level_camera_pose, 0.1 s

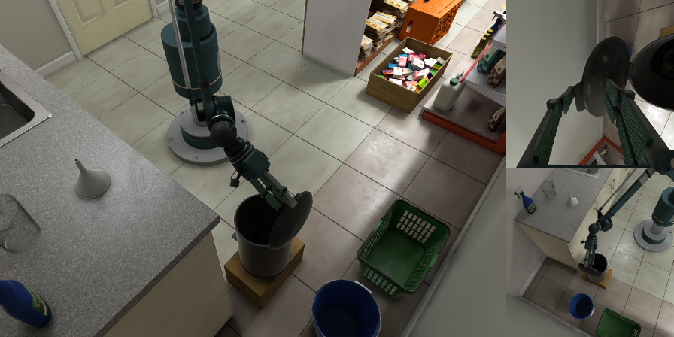R 69 1028 650, 62 68 -38, -47 72 52, 70. Camera 1837, -3 79 61, 100 3 0
R517757412562568462453572552070

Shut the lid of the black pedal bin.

R511757418563567462453573550070
